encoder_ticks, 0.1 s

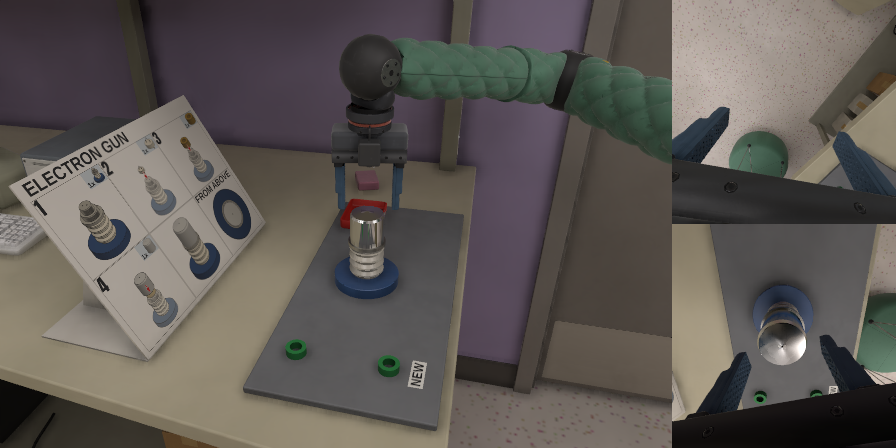R joints -33 86 45 126 94 -101 133, 524 -549 167, 0 0 -100, -99 16 0, 74. L joints 90 13 -62 70 79 -116 55, 903 -25 314, 0 0 -100, 0 -100 0, 110. Torso joints 502. Camera 647 201 557, -8 -87 -49, -99 10 -2
1672,3031,2561,3477,3117,896,3560,74,3070,2194,1342,2849,2952,731,2675,110,502

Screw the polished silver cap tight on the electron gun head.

1699,3044,2562,3509,3151,882,3334,110,3070,2194,1342,2849,2952,731,2675,110,502
